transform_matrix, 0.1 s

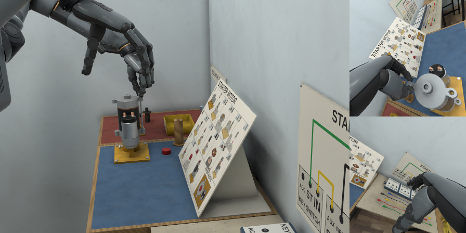R 502 -220 1285, 0 0 -100, 100 0 0, 96, tips 17 -13 122, 29 106 123, 6 107 125, -18 107 121. L 443 436 1064, 2 0 -100, -77 64 -1, 0, tips 15 -37 123, 25 -59 124, 6 -44 72, -13 -40 64. Base. Camera 675 -1080 1461, -7 95 -31, 100 6 -5
right matrix: 0.000 1.000 0.000 0.502 1.000 0.000 0.000 -0.220 0.000 0.000 -1.000 1.285; gripper: 0.096; thumb: 0.017 -0.013 0.122; index: 0.029 0.106 0.123; middle: 0.006 0.107 0.125; ring: -0.018 0.107 0.121
left matrix: -0.640 -0.768 0.018 0.443 -0.768 0.640 0.001 0.436 -0.012 -0.013 -1.000 1.064; gripper: 0.000; thumb: 0.015 -0.037 0.123; index: 0.025 -0.059 0.124; middle: 0.006 -0.044 0.072; ring: -0.013 -0.040 0.064
base: 0.000 0.000 0.000

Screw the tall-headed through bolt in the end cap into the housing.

left matrix: -0.909 -0.418 0.013 0.444 -0.418 0.909 0.000 0.434 -0.012 -0.005 -1.000 1.063; gripper: 0.001; thumb: 0.019 -0.051 0.117; index: 0.024 -0.047 0.118; middle: 0.006 -0.044 0.069; ring: -0.013 -0.040 0.061
base: 0.000 0.000 -0.001
